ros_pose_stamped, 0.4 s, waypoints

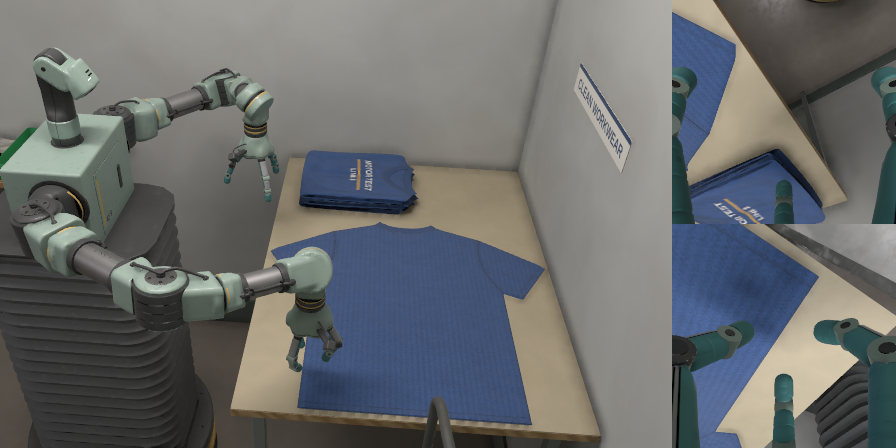R 590 -286 905, -1 2 -100, -100 -1 1, 56, tips 0 -36 146, 31 18 146, -31 18 146. L 397 264 979, -1 0 -100, -100 2 1, 142, tips 0 82 147, 71 -41 147, -71 -41 147. Base. Camera 667 -1244 1936, -3 81 -58, 100 6 4
right_pose: {position: {x: 0.5899, y: -0.2861, z: 0.9054}, orientation: {x: -0.710, y: 0.704, z: 0.012, w: 0.002}}
right_gripper: {position: 0.0559}
right_thumb: {thumb_x: 0.0000, thumb_y: -0.0359, thumb_z: 0.1463}
right_index: {index_x: 0.0312, index_y: 0.0179, index_z: 0.1465}
right_middle: {middle_x: -0.0313, middle_y: 0.0179, middle_z: 0.1465}
left_pose: {position: {x: 0.3970, y: 0.2636, z: 0.9794}, orientation: {x: 0.702, y: -0.713, z: -0.005, w: 0.001}}
left_gripper: {position: 0.1421}
left_thumb: {thumb_x: 0.0000, thumb_y: 0.0818, thumb_z: 0.1467}
left_index: {index_x: 0.0707, index_y: -0.0408, index_z: 0.1467}
left_middle: {middle_x: -0.0708, middle_y: -0.0409, middle_z: 0.1467}
base: {forward: 0.0000, left: 0.0000, turn_left: 0.000}

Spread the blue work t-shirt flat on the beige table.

right_pose: {position: {x: 0.5948, y: -0.2995, z: 0.8990}, orientation: {x: -0.707, y: 0.707, z: 0.002, w: 0.000}}
right_gripper: {position: 0.0562}
right_index: {index_x: 0.0312, index_y: 0.0180, index_z: 0.1461}
right_middle: {middle_x: -0.0312, middle_y: 0.0180, middle_z: 0.1461}
left_pose: {position: {x: 0.4405, y: 0.2534, z: 1.0091}, orientation: {x: 0.707, y: -0.708, z: -0.005, w: -0.002}}
left_middle: {middle_x: -0.0707, middle_y: -0.0408, middle_z: 0.1467}
base: {forward: -0.0001, left: 0.0001, turn_left: 0.000}
